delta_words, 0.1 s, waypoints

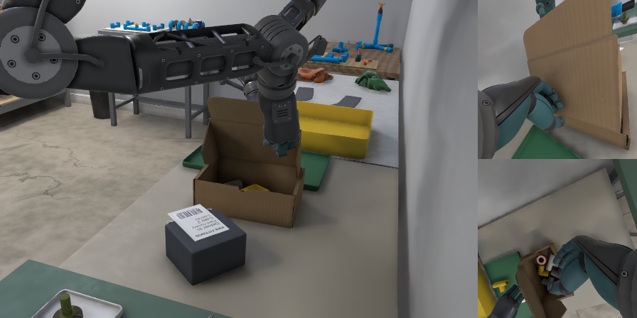R 85 286 803, -11 49 86, 26 85 -45, 39, tips 15 20 124, 24 74 126, 7 73 125, -10 40 66. L 66 411 1009, -4 99 -13, -48 10 87, 14, tips 15 -32 124, 24 -62 125, 6 -61 125, -10 -41 66. Base. Camera 1330, 2 40 91, 100 -4 0

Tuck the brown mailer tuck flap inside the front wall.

R left 25 up 24 away 29 tipnear 1 cw 8 tipleft 15 open 1t500500500i499500500m500500500r500500500 L away 1 open 1t500499500i500498501m500500500r500500500
